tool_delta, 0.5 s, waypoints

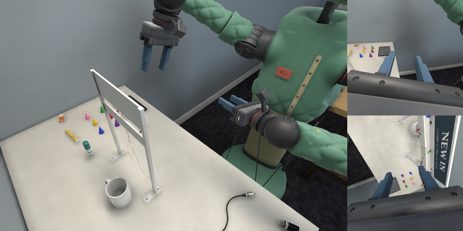R -65 288 538, -28 95 -15, -69 -31 -65, 60. L 183 412 522, -49 14 86, 87 17 47, 45. Camera 751, -1 68 73, 100 1 0

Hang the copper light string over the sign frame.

R501499500500500500500 L500500500
